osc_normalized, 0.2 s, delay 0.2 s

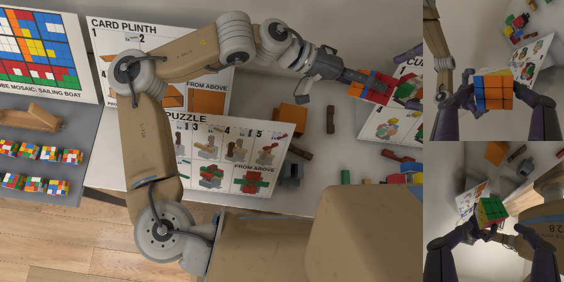R 411 -92 1212, -22 77 -61, -87 -44 -24, 76, tips 0 -46 146, 0 46 146. L 408 -38 1175, 0 -96 -27, 53 24 -82, 53, tips 0 37 146, 0 -33 147. Base. Camera 52 216 1691, 29 6 -95, 25 -97 1

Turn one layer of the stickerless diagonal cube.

[0.002, -0.020, -0.012, 0.118, 0.161, -0.202, -0.21, 0.000, 0.000, 0.000, 0.000, 0.000, 0.000, 0.004, 0.027, 0.015, 0.052, 0.264, 0.045, 0.40, 0.000, 0.000, 0.000, 0.000, 0.000, 0.000, 0.000, 0.000, 0.000]
